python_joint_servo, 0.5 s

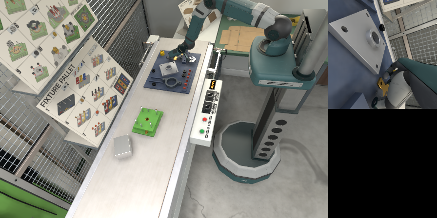R joints 24 72 89 -25 -39, 628 -260 6, 5 -44 -90, 99 11 1, 18, tips 16 24 107, 17 70 107, 6 44 74. Torso joints 866. Base. Camera 295 967 1077, 23 -56 -79, -97 -22 -12
arm.servo_j([0.415, 1.250, 1.551, -0.435, -0.677])
arm.gripper.move(0.018)
arm.move_thumb(0.016, 0.024, 0.107)
arm.move_index(0.017, 0.070, 0.107)
arm.move_middle(0.006, 0.044, 0.074)
torso.move(0.866)
base.move(0.000, 0.000, 0.000)

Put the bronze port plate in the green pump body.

arm.servo_j([0.413, 1.253, 1.548, -0.434, -0.676])
arm.gripper.move(0.011)
arm.move_thumb(0.017, 0.029, 0.107)
arm.move_index(0.018, 0.064, 0.108)
